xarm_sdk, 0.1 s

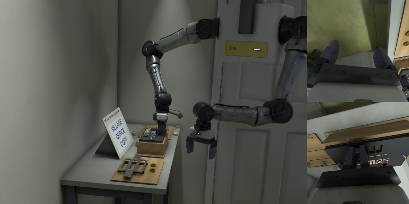R 164 -413 92, 0 0 -100, 86 50 0, 13. L 448 -2 138, 0 0 -100, 0 -100 0, 94. Base. Camera 1644 666 612, -78 -60 -19, -62 79 3
right.set_servo_cartesian([164.0, -413.2, 91.8, -179.9, 0.2, 120.3])
right.set_gripper_position(117)
left.set_servo_cartesian([448.4, -1.6, 138.3, 180.0, 0.0, 0.0])
left.set_gripper_position(850)
base.move(0.0, 0.0, 0.0)

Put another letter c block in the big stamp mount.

right.set_servo_cartesian([164.1, -413.2, 90.8, -179.9, 0.2, 120.3])
right.set_gripper_position(253)
left.set_servo_cartesian([448.8, -1.7, 138.5, 180.0, 0.0, 0.0])
